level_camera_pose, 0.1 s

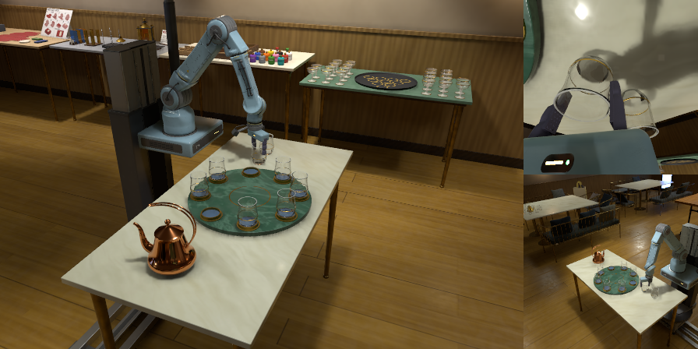R -28 760 1686, 0 100 0, -60 0 80, 62. Base. Camera 827, 0 47 88, 100 0 0
R493690672500600500440500580062 B500500500

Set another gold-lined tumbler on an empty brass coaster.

R493688671500600500440500580052
